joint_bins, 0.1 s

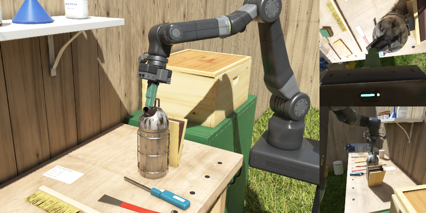R joints -58 35 59 12 69 73, 409 521 255, -1 35 -94, -30 -90 -33, 0. Torso joints 495. Camera -160 1408 611, 48 -81 -33, -86 -52 2

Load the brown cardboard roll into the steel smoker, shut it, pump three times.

128 128 128 128 128 128 1 128
